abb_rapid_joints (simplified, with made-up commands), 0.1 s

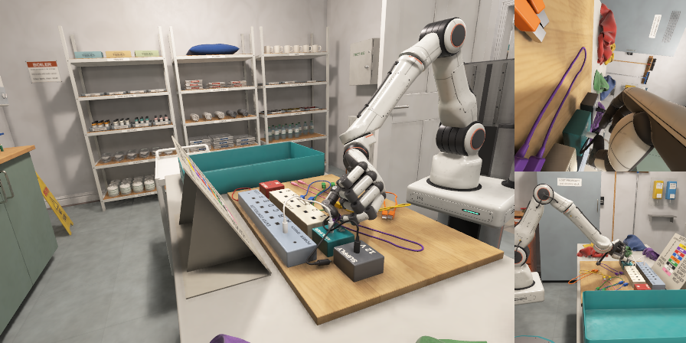R joints 12 19 117 -58 -53 -8, 744 18 88, 85 -8 -51, 14 99 8, 5, tips 25 47 154, 25 87 157, 9 62 105, -14 57 94, -30 55 84. Torso joints 390. Base. Camera 1209 407 388, -53 -80 -29, -82 57 -6
MoveAbsJ [11.8,19.1,117.2,-58.2,-52.6,-7.9], v10, fine, tool0;
g_MoveTo 5.4;
Set_thumb [24.6,47.5,154.4];
Set_index [25.2,86.8,156.9];
Set_middle [8.7,61.6,105.2];
Set_ring [-14.0,57.0,93.8];
Set_little [-30.1,55.0,83.9];
Set_torso [390.1];
Set_base [0.0,0.0,0.0];

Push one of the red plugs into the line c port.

MoveAbsJ [12.1,14.9,120.7,-59.3,-52.4,-6.7], v200, fine, tool0;
Set_thumb [24.6,47.6,154.4];
Set_index [25.0,86.1,156.7];
Set_middle [8.6,61.9,105.6];
Set_ring [-14.2,57.4,93.0];
Set_little [-29.6,55.0,84.2];
Set_base [0.0,0.2,0.0];
